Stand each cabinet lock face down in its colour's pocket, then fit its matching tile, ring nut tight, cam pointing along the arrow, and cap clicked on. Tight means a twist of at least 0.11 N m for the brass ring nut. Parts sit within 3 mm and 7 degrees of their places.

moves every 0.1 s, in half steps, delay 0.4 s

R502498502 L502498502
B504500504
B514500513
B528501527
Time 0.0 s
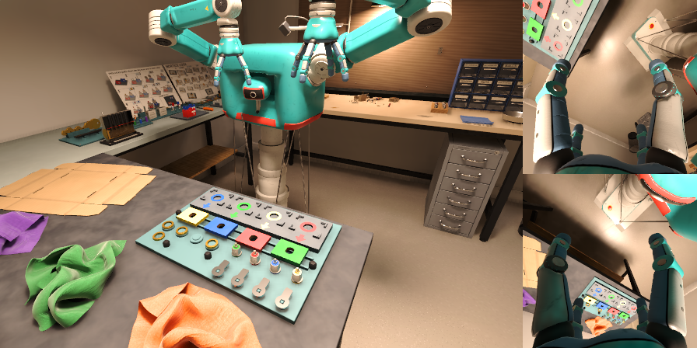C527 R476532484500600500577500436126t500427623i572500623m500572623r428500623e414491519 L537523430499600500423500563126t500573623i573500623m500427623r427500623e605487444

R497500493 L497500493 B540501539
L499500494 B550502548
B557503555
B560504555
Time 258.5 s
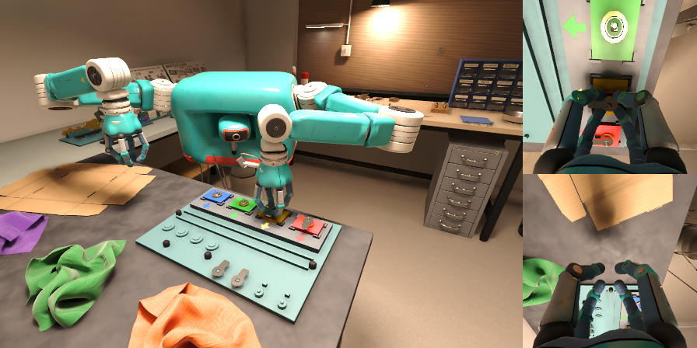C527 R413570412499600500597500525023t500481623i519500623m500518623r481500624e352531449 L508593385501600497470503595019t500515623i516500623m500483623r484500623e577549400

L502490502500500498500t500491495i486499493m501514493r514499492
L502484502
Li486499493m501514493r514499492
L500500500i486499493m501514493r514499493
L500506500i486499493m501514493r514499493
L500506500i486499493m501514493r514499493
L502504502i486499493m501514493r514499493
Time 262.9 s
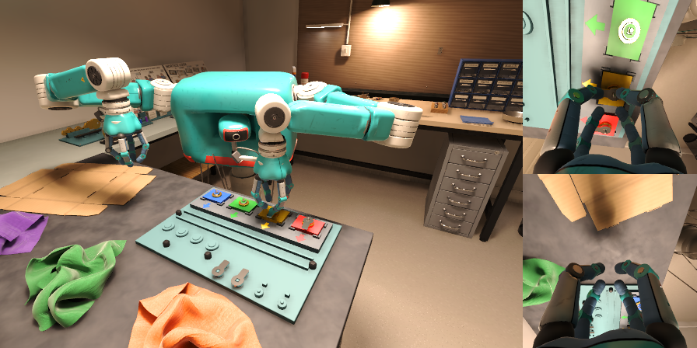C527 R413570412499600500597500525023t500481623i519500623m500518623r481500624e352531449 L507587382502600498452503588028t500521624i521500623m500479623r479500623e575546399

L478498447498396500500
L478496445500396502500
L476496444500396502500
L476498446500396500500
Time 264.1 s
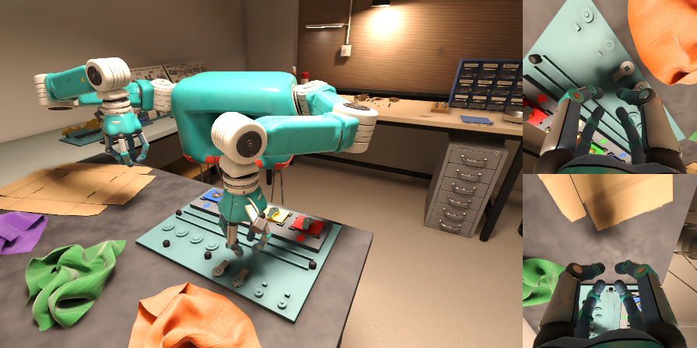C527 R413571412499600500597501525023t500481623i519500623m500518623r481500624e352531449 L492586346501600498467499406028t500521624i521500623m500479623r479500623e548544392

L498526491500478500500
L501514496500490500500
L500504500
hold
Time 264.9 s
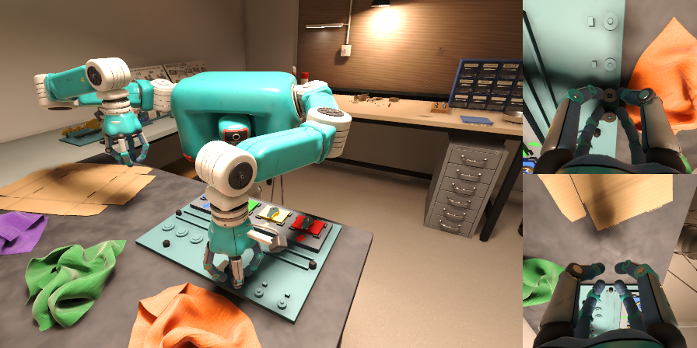C527 R413571412499600500597500525023t500481623i519500623m500518623r481500624e352531449 L489594336501600498526498403028t500521624i521500623m500479623r479500623e535547392

L509500496
L507504497
L502506500498500500500
L500510502
L502510502
L502506502
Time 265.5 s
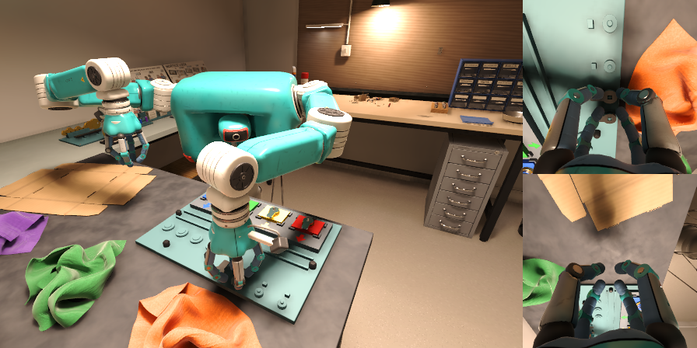C527 R413571412499600500597500525023t500481623i519500623m500518623r481500624e352531449 L490594336501600498525498403028t500521624i521500623m500479623r479500623e535547392

L500502500
hold
hold
hold
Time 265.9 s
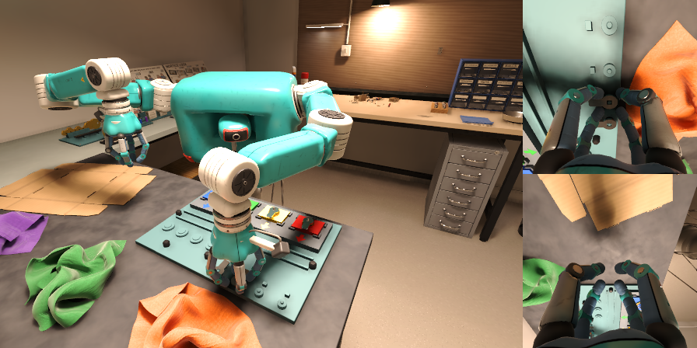C527 R413571412499600500597500525023t500481623i519500623m500518623r481500624e352531449 L490597336502600497525497403028t500521624i521500623m500479623r479500623e536548392

Lt500494499i495500500m500505500r504500500
hold
Lt500494500i495500500m500505500r504500500
Lt500499500m500501500r504500500
Lt500501500i500500499r505500500
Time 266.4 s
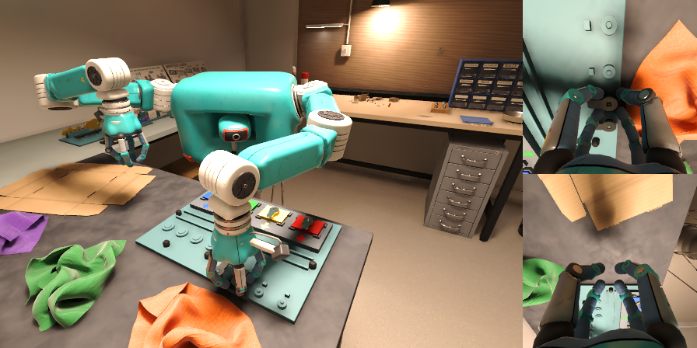C527 R413571412499600500597500525023t500481623i519500623m500518623r481500624e352531449 L490597336502600497525497403028t500521624i521500623m500479623r479500623e535548392

L502498502t500497499i495500498m500506498r504500499
Lt500492497i489500495m500512495r508500496
Lt500489495i485500493m500515493r512500493
Lt500492496i488500495m500512494r510500495
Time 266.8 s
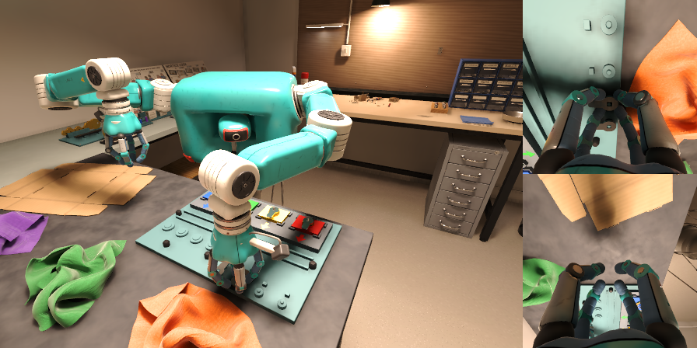C527 R413571412499600500597500525023t500481623i519500623m500518623r481500624e352531449 L490597336502600497525497403022t500517624i517500624m500481624r482500623e535548392

Lm500513494r510500495
hold
hold
L500482502t500492496i488500494m500514494
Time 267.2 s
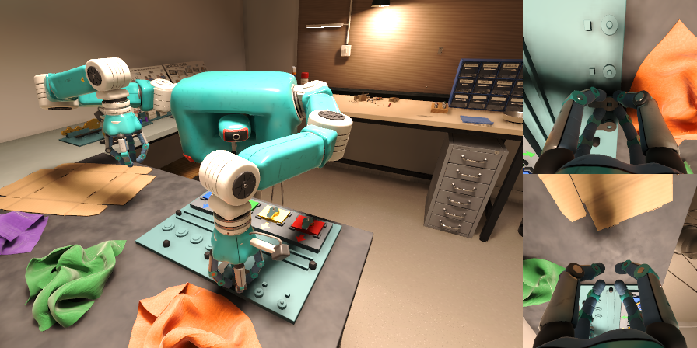C527 R413571412499600500597500525023t500481623i519500623m500518623r481500624e352531449 L490597336502600497525497403019t500515623i516500623m500482624r484500623e536549392

L500468502r511500495
L499452506500506500500i487500494m500514493
L500446512500514498500m500515493
L501460525500534498500
L503484539500556500500i486500493r512500494
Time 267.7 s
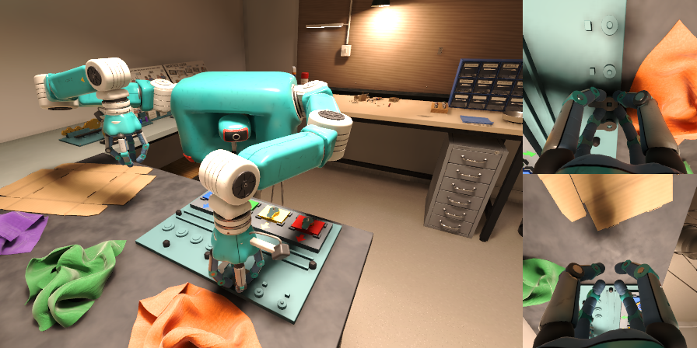C527 R413571412499600500597500525023t500481623i519500623m500518623r481500624e352531449 L490596336502600497525497403019t500515623i516500623m500483623r484500623e536548392

L503496556500580500500t500491495m499515492
L501498567500596500500m499516492
L500496571500602500500m499516492
L502496572502604500500i485499493m499516492r513499494
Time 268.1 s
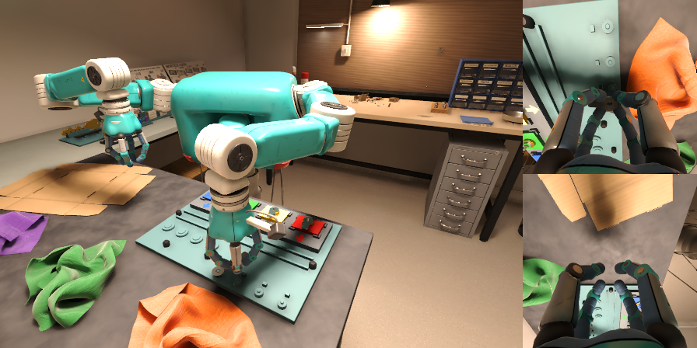C527 R413571412500600500597500525023t500481623i519500623m500518623r481500624e352531449 L490587338502600497512497401019t500515623i516500623m500483623r484500623e537543392

L502498572502606500500m499516492r513499494
L500498571500604500500m499516492r513499494
L500498571500604500500
L503496570500604500500
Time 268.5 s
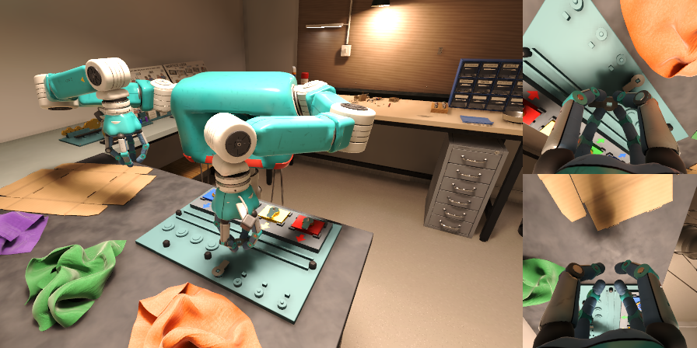C527 R413571412500600500597500525023t500481623i519500623m500518623r481500624e352531449 L490588352502600497447498415018t500515623i516500623m500483623r484500623e548544392

L503498570500604498500
L502498572502604498500
L500498571502606498500i485499492m499517491r513499493
L501498567502602500500i485499492m499517492r513499494
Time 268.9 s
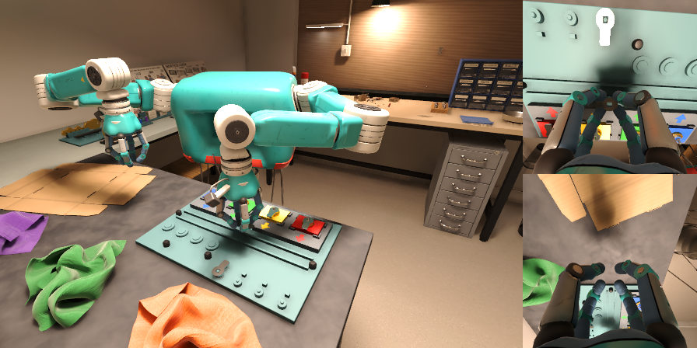C527 R413571412500600500597500525023t500481623i519500623m500518623r481500624e352531449 L489588367502600497402501479018t500515623i516500623m500483623r484500623e555545393

L502500562502590500500i485499492m499517492r513499494
L502502551500576500500i485499492m499517492r513499494
L501502539500558500500i485499493m499517492r513499494
L501504527500538498500i485499492m499517491r513499493
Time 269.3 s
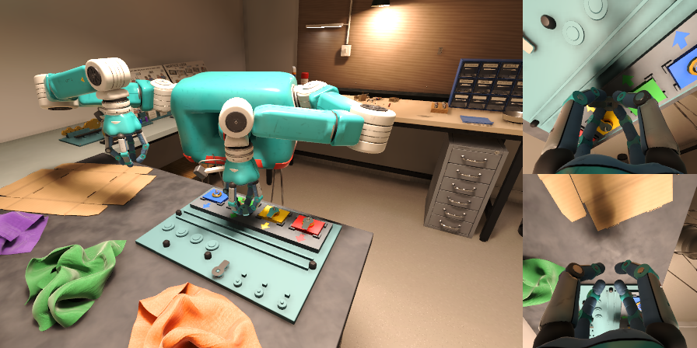C527 R413571412499600500597500525023t500481623i519500623m500518623r481500624e352531449 L489588383502600497417503555018t500515623i516500623m500483623r484500623e559546393

L501502516502520498500i485499492m498517491r513499493
L500500508502510500500i485499492m498517491r513499493
Li485499492m498517491r513499494
Li485499492m498517491r513499494
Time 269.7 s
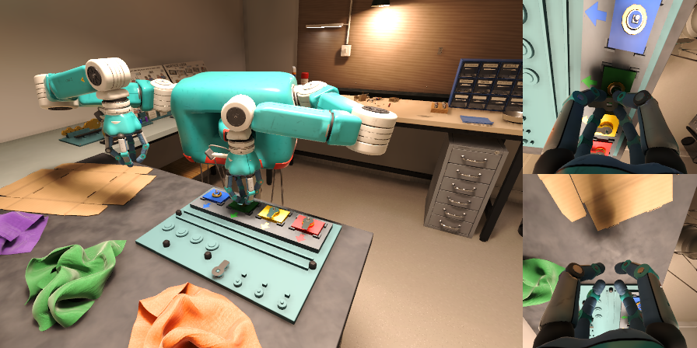C527 R413571412499600500597500525023t500481623i519500623m500518623r481500624e352531449 L489589394502600497461503592018t500515623i516500623m500483623r484500623e559547394

Li485499492m498517491r512499494
Li485499492m498517491r513499494
Li485499492m498517491r513499494
L500498502i485499492m498517491r513499494
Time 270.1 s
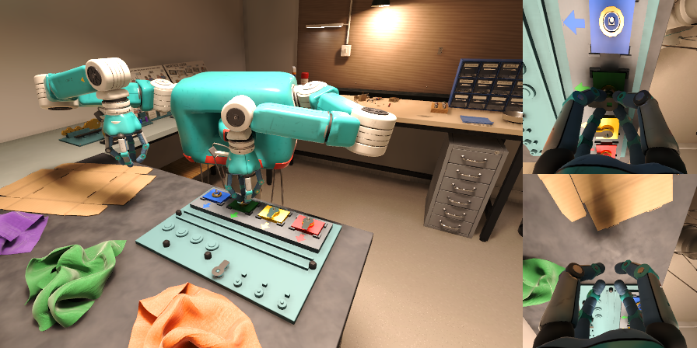C527 R413571412499600500597500525023t500481623i519500623m500518623r481500624e352531449 L489590396502600498471503596018t500515623i516500623m500483623r484500622e559547394

Li485499492m498517491r513499494
Li485499492m498517491r513499494
L500498502498500500500i485499493m498517492r513499494
L495498505496494501500i485499493m498517492r513499494
L491498506494488501500i485499493m498517492r513499494
L491502504496492501500i485499492m498517491r513499494
L498506502i485499492m498517491r513499494
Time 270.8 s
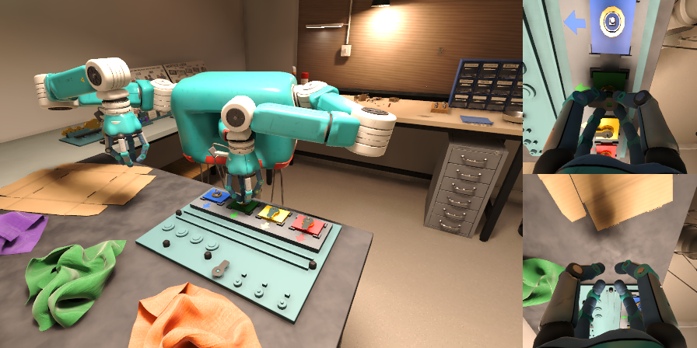C527 R413571412499600500597500525023t500481623i519500623m500518623r481500624e352531449 L489590396502600498471503596018t500515623i516500623m500483623r483500623e559547394

L502508502i485499492m498517491r513499494
L502508502i485499492m497517491r513499494
L500506502i485499492m497517491r513499494
L500504500i485499492m497517491r513499494
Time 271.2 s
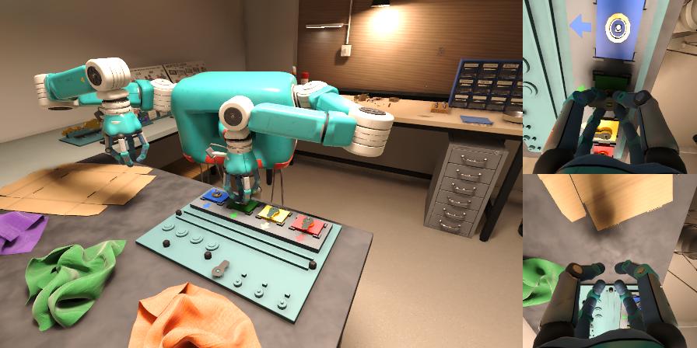C527 R413571412499600500597500525023t500481623i519500623m500518623r481500624e352531449 L487591396501600495465506594018t500515623i516500623m500483623r484500623e558548393

Li485499492m497517491r513498494
Li485499492m497517491r512498495
Li485498492m497517491r512498495
Li486498492m497517491r512498495
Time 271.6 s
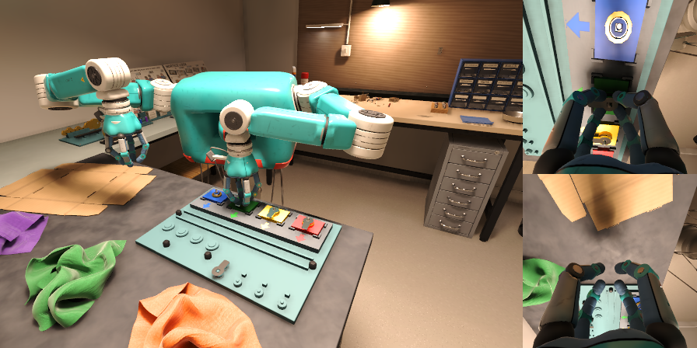C527 R413571412499600500597500525023t500481623i519500623m500518623r481500624e352531449 L488593396501600495465505594018t500515623i516500623m500483623r483500623e558549393

Lt499491496i486498493m497517491r512498495
Lt499491496i486498493m497517491r512498495
Lt499491496i486498493m497517491r512498495
Lt499491496i486498493m497517491r512498495
Lt500493497i489499495m498513494r509499496
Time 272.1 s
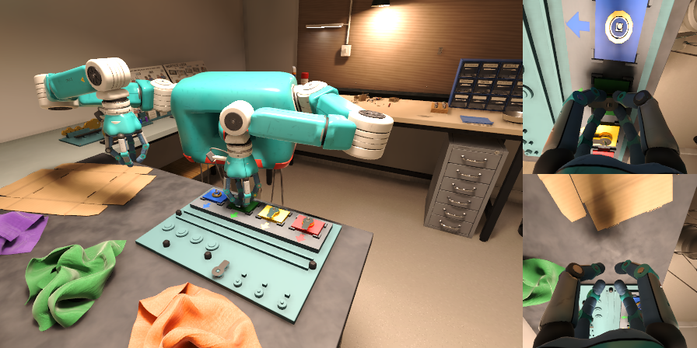C527 R413571412499600500597500525023t500481623i519500623m500518623r481500624e352531449 L488593396501600495466505594018t500515623i516500623m500483623r483500623e558549393

Lt500498499i496500498m499505498r503500499
L500500502t500501500i501500500m500499500r499500500
Lt500502500i502500500m500498500r498500500
Lt500503500i503500500m500497500r496500500
Lt500504500i504500500m500496500r496500500
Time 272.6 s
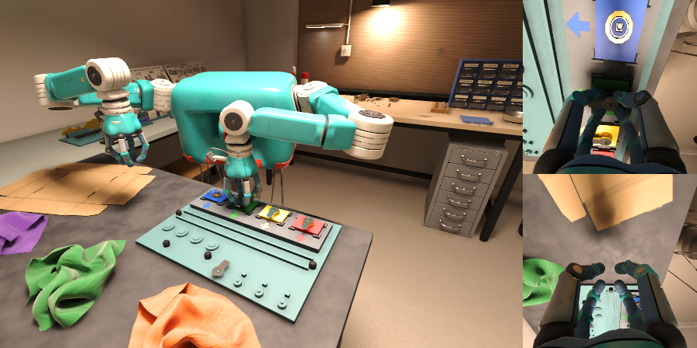C527 R413571412499600500597500525023t500481623i519500623m500518623r481500624e352531449 L488593396501600495466505594019t500515623i516500623m500483623r483500623e558549393

Lt500504500r496500500
Lr498500500
Lt500502500m500499499
Li501500500
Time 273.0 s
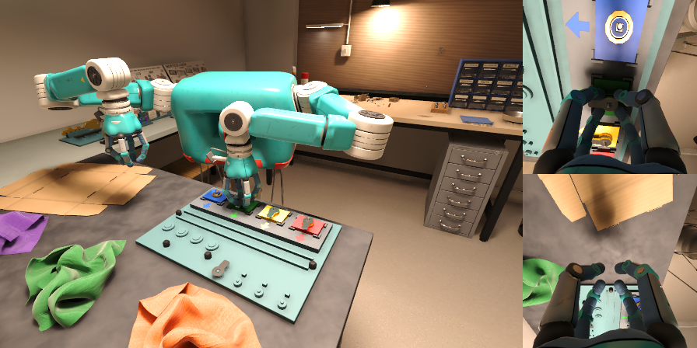C527 R413571412499600500597500525023t500481623i519500623m500518623r481500624e352531449 L488594396501600495465505594024t500518623i519500623m500480624r481500623e558549393

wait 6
L502482502t500498499i497500499m500502499r502500499
L502468500500498500500t500494498i492500497m500507498r507500498
L498466498500494500500t500498500i497500499m500501500r502500500
L497474493500486500500t500496499i494500498m500505498r505500498
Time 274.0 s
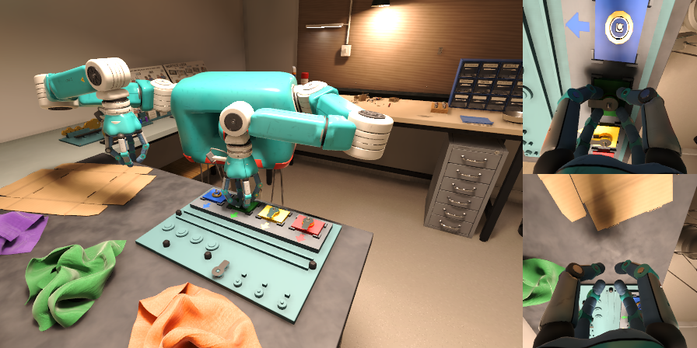C527 R413571412499600500597500525023t500481623i519500623m500518623r481500624e352531449 L488594396501600495466505594031t500522623i522500623m500477623r478500623e558549393

L496484481500466500500t500503501i504500501m500498501r497500501
L494492468500444500500i504500502
L491498453502422500500i505500502m500497502r496500502
L489498443502406500500
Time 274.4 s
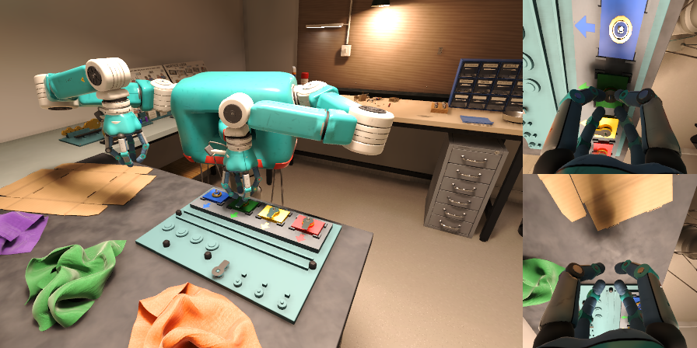C527 R413570412499600500597500525023t500481623i519500623m500518623r481500624e352531449 L487588396501600495462505592024t500518622i517500622m500481622r482500622e558546393

L490496439500400500500
L488496438500398500500
L488498438500398502500
L487498440498398502500
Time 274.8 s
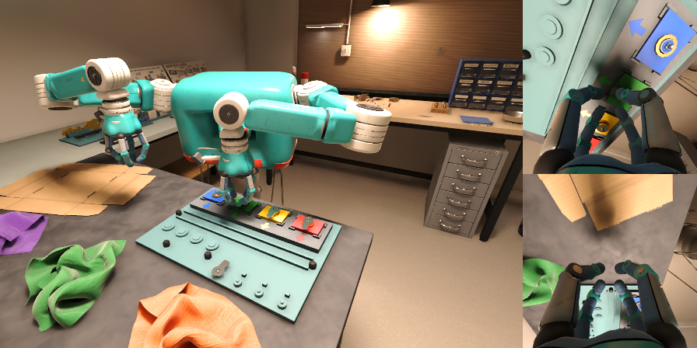C527 R413571412499600500597500525023t500481623i519500623m500518623r481500624e352531449 L486587387502600496424504564028t500521623i520500623m500479623r479500623e556545393

L489496441498396500500
L488496438500398500500
L488496438500398502500
L490498439500398502500
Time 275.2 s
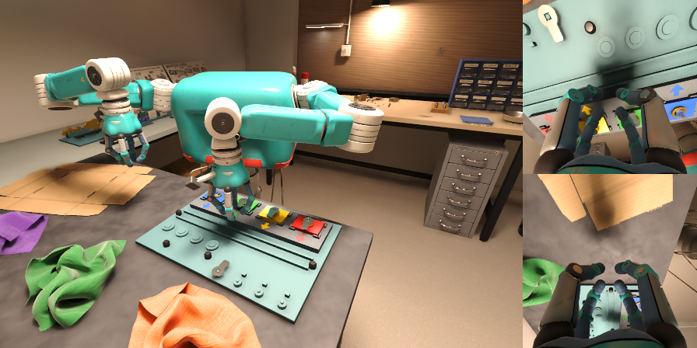C527 R413571412499600500597500525023t500481623i519500623m500518623r481500624e352531449 L484587373503600498400502492029t500521623i521500623m500479623r479500623e551545392

L490498439498398500500
L487498440498398500500
L488504449498410500500
L492512456498424500500
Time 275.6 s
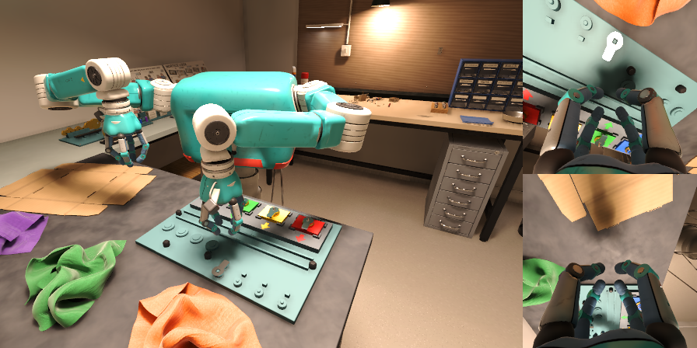C527 R413571412499600500597500525023t500481623i519500623m500518623r481500624e352531449 L481586359502600499435500424029t500521623i521500623m500479623r479500623e545544392

L494524468500444502500
L496530479500464502500
L500526488498480500500
L501514496498490500500
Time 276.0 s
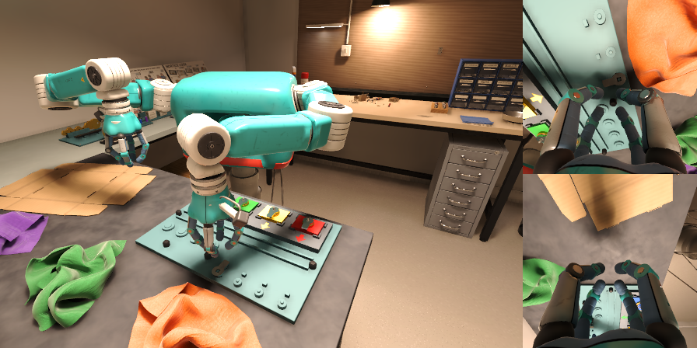C527 R413571412499600500597501525023t500481623i519500623m500518623r481500624e352531449 L479587347502600498500498400029t500521623i521500623m500479623r479500623e535543392

L500504500500496500500
hold
hold
hold
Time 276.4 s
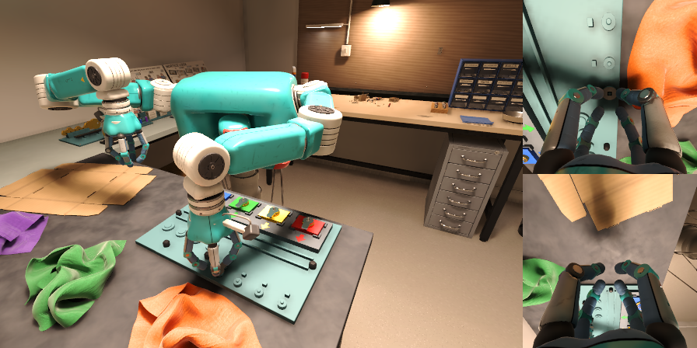C527 R413571412499600500597500525023t500481623i519500623m500518623r481500624e352531449 L479593342501600498525497403029t500521623i521500623m500479623r479500623e530546393

hold
L504500499
L509502498498502500500
L508504500
L504506501
L500510502
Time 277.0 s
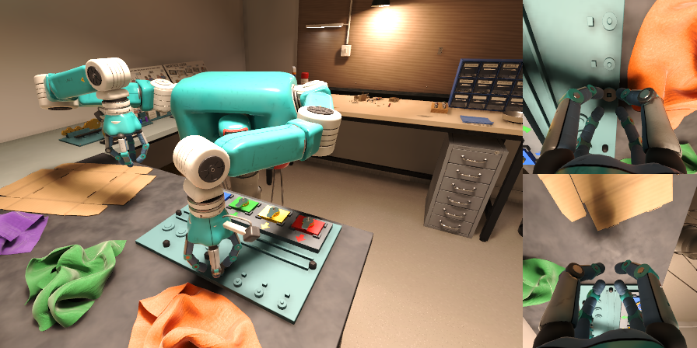C527 R413571412499600500597500525023t500481623i519500623m500518623r481500624e352531449 L479594342501600498526498403029t500521623i521500623m500479623r479500623e530546393

L500512502
L502508502
L502502502
L500498500
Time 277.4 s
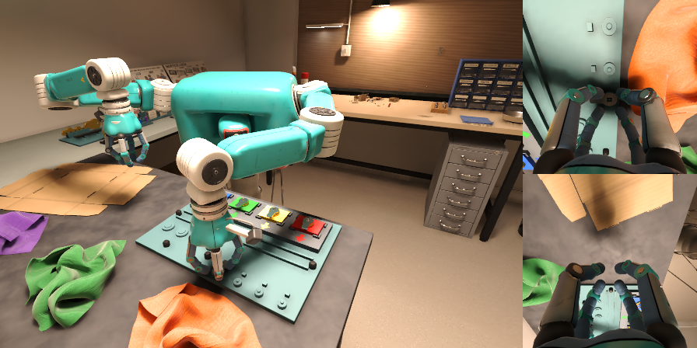C527 R413571412499600500597500525023t500481623i519500623m500518623r481500624e352531449 L480595341501600497525497403029t500521623i521500623m500479623r479500623e531547393

hold
Lt500496500i495500500m500505500r505500500
hold
Lt500496500i495500500m500505500r505500500
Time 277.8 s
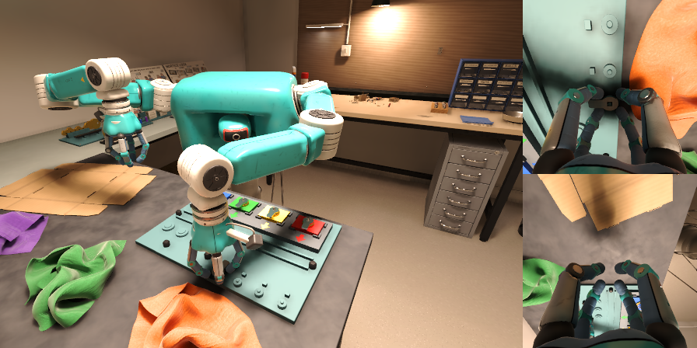C527 R413571412499600500597500525023t500481623i519500623m500518623r481500624e352531449 L480597341502600497525497403029t500521623i521500623m500479623r479500623e531548393

Lt500496500i494500500r506500500
Lt500499500i497500499m500503499r502500499
Lt500496498i492500496m500509496r508500496
Lt500492496i486500493m500514493r513500493
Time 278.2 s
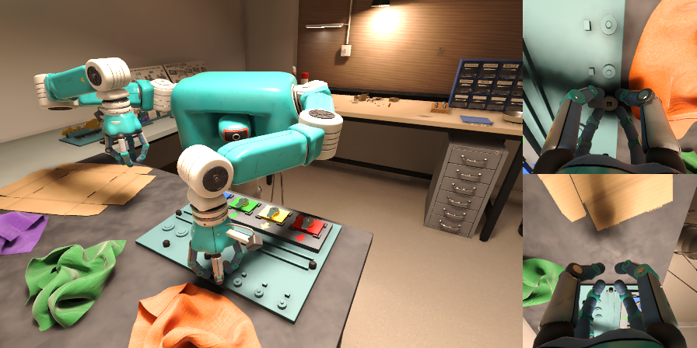C527 R413571412499600500597500525023t500481623i519500623m500518623r481500624e352531449 L480597341502600497525497403024t500518623i519500623m500481623r481500623e531548393

Lt500490495i484500492m500516492r516500492
Li485500492
hold
Lt500492496
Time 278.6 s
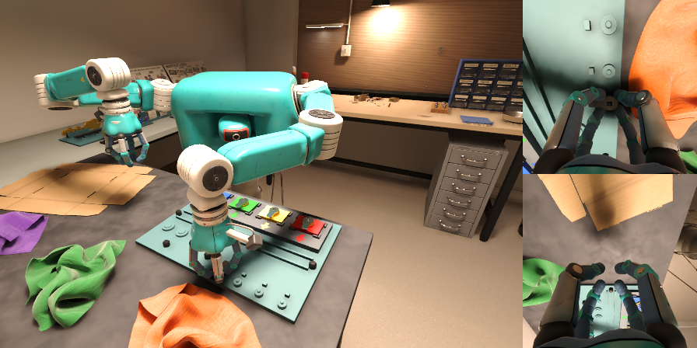C527 R413571412499600500597500525023t500481623i519500623m500518623r481500624e352531449 L480597341502600497525497403021t500517623i517500624m500482624r483500624e531548393

hold
hold
L502484502
L501468504
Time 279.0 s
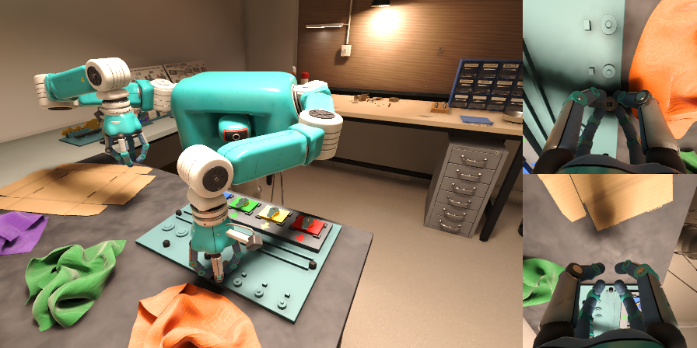C527 R413571412499600500597500525023t500481623i519500623m500518623r481500624e352531449 L480597341502600497525497403019t500515622i516500623m500483623r484500623e531548393

L498452508500506500500
L497446514500516500500e500482498
L497462528500534500500
L496486542500556500500
L494496560500580498500
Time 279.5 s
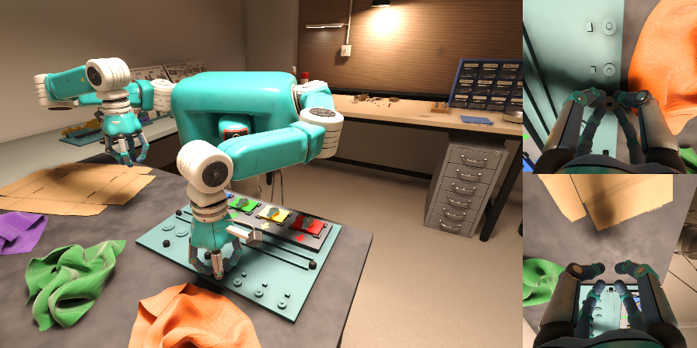C527 R413571412499600500597500525023t500481623i519500623m500518623r481500624e352531449 L480594341501600497525497403019t500515622i516500623m500483623r484500623e531546393

L492496574500596500500
L491498578500604500500
L491498578500606500500
L491498580500606500500
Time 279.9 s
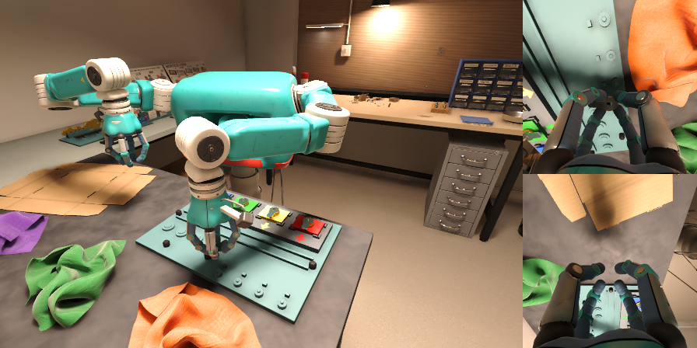C527 R413571412499600500597500525023t500481623i519500623m500518623r481500624e352531449 L479588347501600497499497400019t500515622i516500623m500483623r484500623e535544392

L491498578500604500500
L491498578500604498500
L491498578500606498500
L491498578502606498500
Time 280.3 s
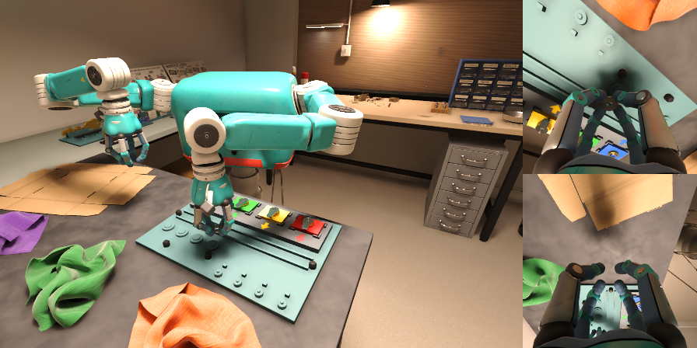C527 R413571412499600500597500525023t500481623i519500623m500518623r481500624e352531449 L476588363502600497430499428019t500515622i516500623m500483623r484500623e541545392

L491498578502604500500
L491498580502604500500
L491500578500604498500
L491500568500592498500
